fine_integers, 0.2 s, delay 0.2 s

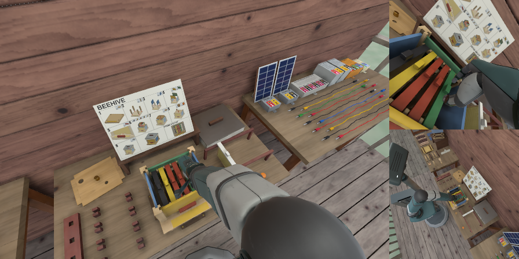R 38 534 178, 6 4 -100, -10 99 4, 25, tips 15 19 124, 15 74 125, 6 44 74. Base. Head 70 53. Camera -34 243 873, 21 57 -80, 94 -35 0
3836,53434,17834,-1456,30783,588,2495,1486,1892,12408,1528,7401,12519,648,4373,7424,0,0,0,12171,9188

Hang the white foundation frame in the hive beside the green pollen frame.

9151,54505,20483,-1419,30061,604,2503,1470,1896,12408,1522,7386,12521,648,4356,7401,1,0,0,12163,9189
